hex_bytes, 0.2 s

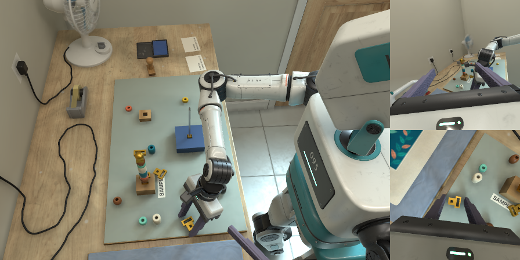R -9 984 381, -30 94 -17, -48 0 87, 59. L 41 722 217, -64 7 76, 77 6 64, 128. Base. Camera 1015, 1 80 60, 100 -1 0

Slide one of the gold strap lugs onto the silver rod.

800800809800800800DA5800800800800800800000800800800
